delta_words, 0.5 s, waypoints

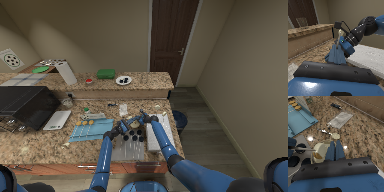R -72 779 519, -67 56 48, 52 -10 85, 7. L -86 694 446, 75 4 66, 63 27 -73, 3. Base. Camera 1775, 0 69 72, 100 0 0

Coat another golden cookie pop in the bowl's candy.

R up 1 tipaway 0 close 6 L right 21 down 45 near 34 tipaway 28 cw 10 tipleft 28 open 3 B500500500
